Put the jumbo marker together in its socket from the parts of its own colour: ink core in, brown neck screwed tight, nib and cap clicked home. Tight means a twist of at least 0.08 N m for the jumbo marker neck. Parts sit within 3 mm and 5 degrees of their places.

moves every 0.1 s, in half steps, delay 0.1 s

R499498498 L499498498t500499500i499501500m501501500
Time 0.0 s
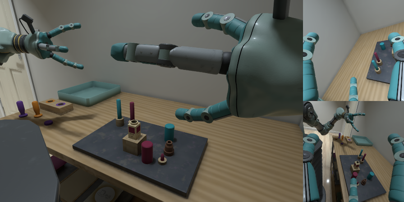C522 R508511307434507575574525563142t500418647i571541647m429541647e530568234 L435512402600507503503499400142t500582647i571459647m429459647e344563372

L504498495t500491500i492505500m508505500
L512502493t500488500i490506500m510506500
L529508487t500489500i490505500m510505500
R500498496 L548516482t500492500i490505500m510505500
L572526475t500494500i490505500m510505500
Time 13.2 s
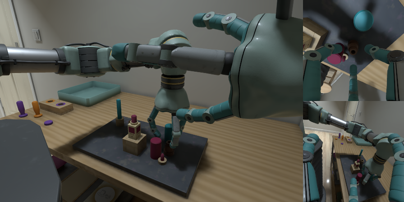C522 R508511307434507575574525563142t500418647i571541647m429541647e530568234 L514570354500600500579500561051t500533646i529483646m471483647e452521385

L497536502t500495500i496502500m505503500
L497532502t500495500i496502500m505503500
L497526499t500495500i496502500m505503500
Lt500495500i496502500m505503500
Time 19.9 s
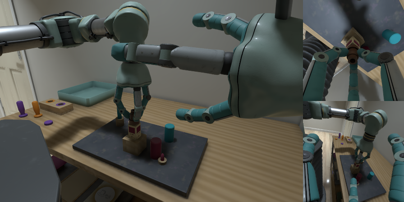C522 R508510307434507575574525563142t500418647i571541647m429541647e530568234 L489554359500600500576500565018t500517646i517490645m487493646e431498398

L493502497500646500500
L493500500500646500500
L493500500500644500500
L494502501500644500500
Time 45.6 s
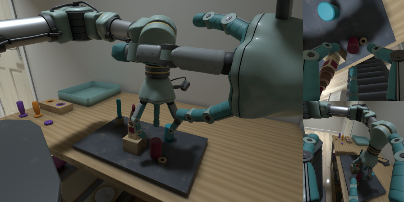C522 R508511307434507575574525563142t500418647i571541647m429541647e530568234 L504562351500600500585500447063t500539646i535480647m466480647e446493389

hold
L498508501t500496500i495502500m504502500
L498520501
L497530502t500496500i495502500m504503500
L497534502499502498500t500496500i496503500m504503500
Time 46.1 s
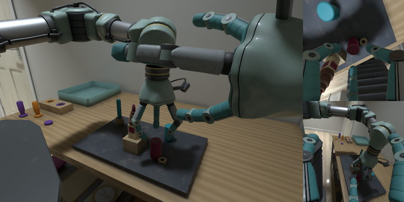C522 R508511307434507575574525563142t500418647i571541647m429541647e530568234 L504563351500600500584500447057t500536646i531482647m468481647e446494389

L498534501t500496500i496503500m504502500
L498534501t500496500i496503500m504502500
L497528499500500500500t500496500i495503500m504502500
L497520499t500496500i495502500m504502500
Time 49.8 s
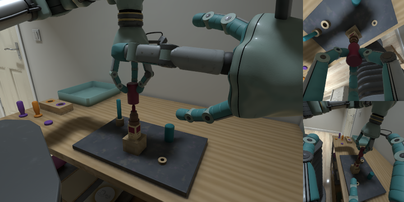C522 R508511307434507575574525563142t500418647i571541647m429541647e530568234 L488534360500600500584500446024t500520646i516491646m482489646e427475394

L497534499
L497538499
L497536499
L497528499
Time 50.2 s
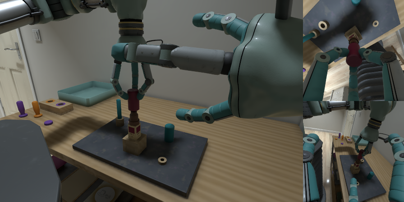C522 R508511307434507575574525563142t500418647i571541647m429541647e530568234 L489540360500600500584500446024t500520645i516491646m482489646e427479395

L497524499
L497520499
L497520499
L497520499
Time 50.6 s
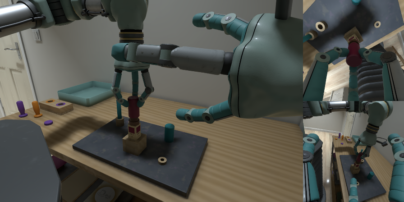C522 R508511307434507575574525563142t500418647i571541647m429541647e530568234 L489545360500600500584500446024t500520645i516491646m482489646e428482396

L497518499
L499518498
L499520498
L497526499
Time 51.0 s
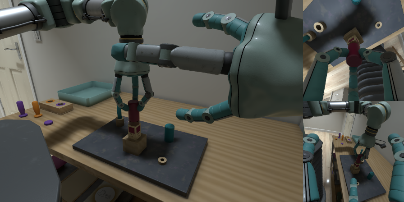C522 R508510307434507575574525563142t500418647i571541647m429541647e530568234 L489547360500600500584499446024t500520645i516491646m482489645e428483396

L497528499
hold
hold
L498516501
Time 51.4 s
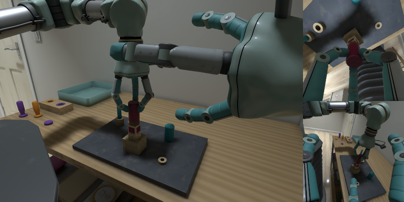C522 R508510307434507575574525563142t500418647i571541647m429541647e530568234 L489548359501600500584499446024t500520645i516491645m482489645e428484396

L496508500
L496502500
L497498499
hold
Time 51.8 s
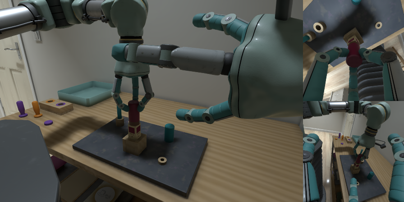C522 R508511307434507575574525563142t500418647i571541647m429541647e530568234 L489548360500600500584500446024t500520645i516491646m482489645e428484396

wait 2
L497498499t500485493i480511488m519512489
L497496499t500499500i499500500m501500500
L497492499t500501500i501500500m499499500
L497484499t500502500i502499500m499499500
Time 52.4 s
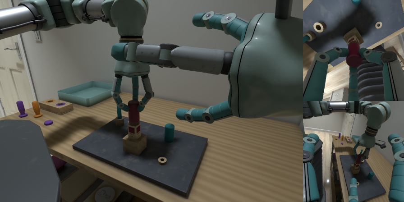C522 R508510307434507575574525563142t500418647i571541647m429541647e530568234 L489547360500600500584500446026t500521645i517490646m481489645e428483396

L497468499t500503500i502499500m498499500
L497450499t500508500i509495500m493497500
L490440499501500497500t500517500i517491500m485492500
L482436502504500491500t500519501i519489500m483491501
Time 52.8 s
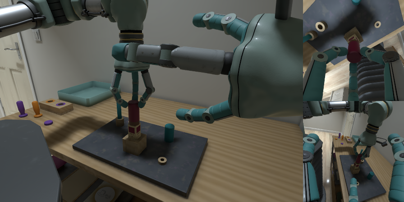C522 R508511307434507575574525563142t500418647i571541647m429541647e530568234 L488543360500600500584500446035t500526646i521488646m478487646e428481396

L460434508509500480500
L441432515515500467500
L423432519521500457500
L415436522523500453500t500501500
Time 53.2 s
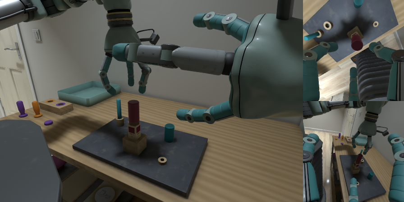C522 R508511307434507575574525563142t500418647i571541647m429541647e530568234 L484532361510599504584494446073t500544647i539478646m462478647e418475397

L423446519518500461500
L438458517512500474500
L458472512505500485500
L472482508503500493500
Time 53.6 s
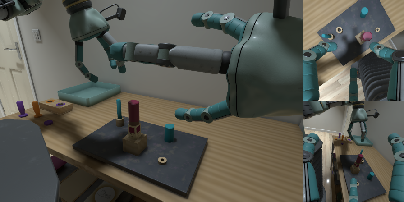C522 R508510307434507575574525563142t500418647i571541647m429541647e530568234 L471522365534593515580480444074t500545647i539477646m461478647e397473400

hold
L493494500
hold
hold
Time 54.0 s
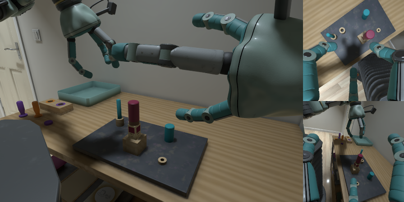C522 R508511307434507575574525563142t500418647i571541647m429541647e530568234 L468520366537592516580478444074t500545647i539477646m461478647e392474401

hold
hold
hold
hold
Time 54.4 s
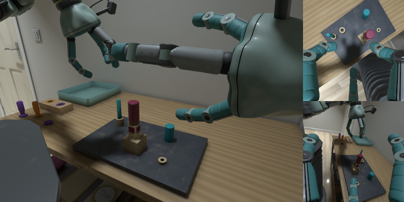C522 R508510307434507575574525563142t500418647i571541647m429541647e530568234 L468520366537592516580478444074t500545647i539477646m461478647e392474401

hold
hold
hold
hold
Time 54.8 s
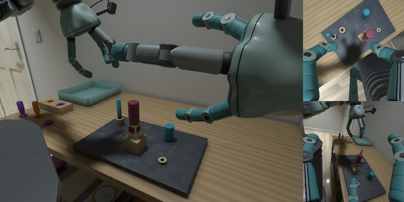C522 R508510307434507575574525563142t500418647i571541647m429541647e530568234 L468520366537592516580478444074t500545647i539477646m461478647e392474401

done
